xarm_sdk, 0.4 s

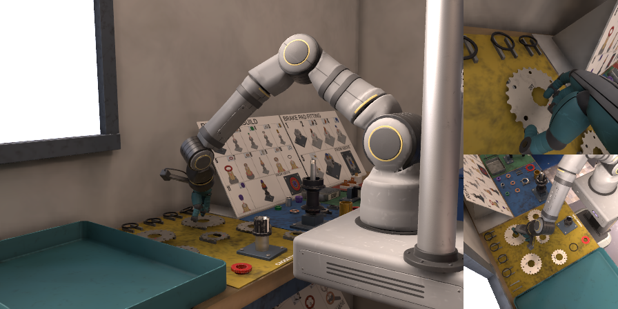R 555 33 825, 10 7 -99, 42 -91 -2, 30, tips 13 10 91, 13 69 91, 5 37 62. Camera -255 859 1147, 64 -76 -13, -77 -64 -1
arm.set_servo_cartesian([555.1, 32.9, 825.1, -179.0, -7.1, 25.0])
arm.set_gripper_position(316)
arm.move_thumb(12.8, 10.0, 90.8)
arm.move_index(13.1, 68.6, 91.3)
arm.move_middle(5.3, 36.5, 62.0)

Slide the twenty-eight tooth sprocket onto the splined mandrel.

arm.set_servo_cartesian([555.6, 33.7, 819.7, -179.0, -7.0, 25.0])
arm.set_gripper_position(324)
arm.move_thumb(12.6, 9.3, 90.7)
arm.move_index(13.1, 69.1, 91.2)
arm.move_middle(5.3, 36.6, 62.2)
